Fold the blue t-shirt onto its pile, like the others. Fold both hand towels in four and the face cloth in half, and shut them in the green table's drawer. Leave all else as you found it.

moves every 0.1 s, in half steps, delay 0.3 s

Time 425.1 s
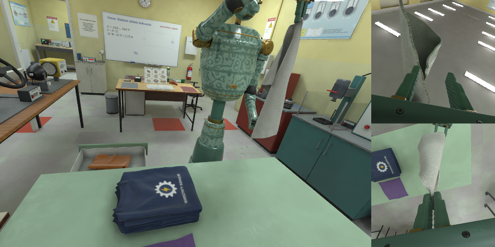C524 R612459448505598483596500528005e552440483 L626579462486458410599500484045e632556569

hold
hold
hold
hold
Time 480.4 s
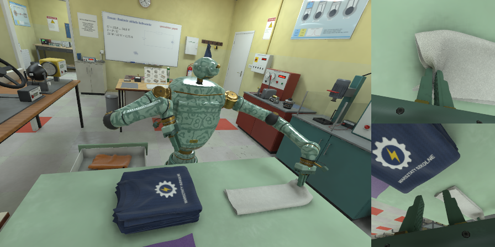C524 R507610420543587477527513596033e419593443 L686654431495595470404487475006e660586511

L449460487501500494500
L446462485501500492500
L444462484504500490500
L442466486504500490500
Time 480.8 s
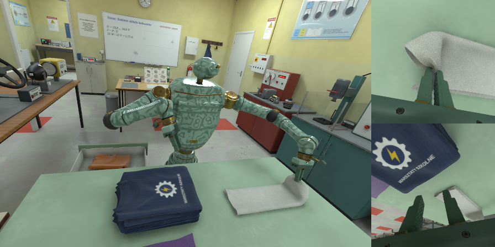C524 R507610420543587477527513596033e419593443 L676644428496595470404488475006e661582514

L440472486504500490500
L440480486504500490500
L440486484504500490500
L438490483504500489500
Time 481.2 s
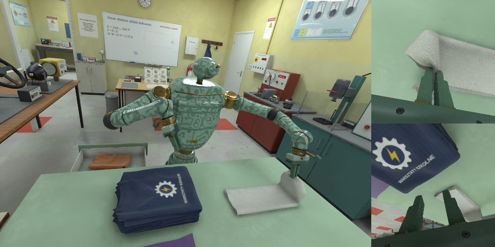C524 R507610420543587477527513596033e419593443 L664636425502596472404495474006e661579513

L438492485502500488500
L436496485502498490500
L434496483504498490500
L434496483504500489500
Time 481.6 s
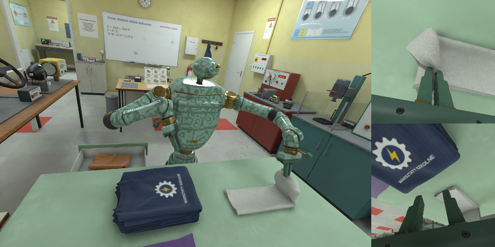C524 R507610420543587477527513596033e419593443 L652633421509596474403503474005e659578507

L434496485504500489500
L436496485502500490500
L438498485502498490500
L440502486504498489500
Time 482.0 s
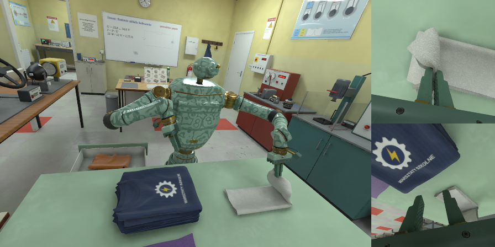C524 R507610420543587477527513596033e419593443 L638632418517596476404511474005e656578498

L440506486504500489500
L440512486504500489500e460484447
L442520486502500488500e455474444
L442526486502500486500e451474445
